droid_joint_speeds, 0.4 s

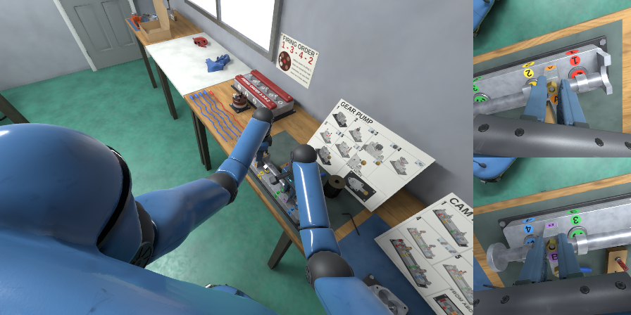R joints -31 34 69 0 -103 60, 552 71 122, 0 0 -100, 47 88 0, 19. L joints 4 37 63 0 -100 -59, 649 258 122, 0 0 -100, 81 58 0, 19. Torso joints 776. Base. Camera 96 39 846, 54 32 -78, 51 -86 0

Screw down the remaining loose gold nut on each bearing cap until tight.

[0.00, 0.00, 0.00, 0.00, 0.00, -2.17, 0.80, 0.00, 0.00, 0.00, -0.01, 0.00, 2.17, 0.80, 0.000, 0.000, 0.000, 0.000]
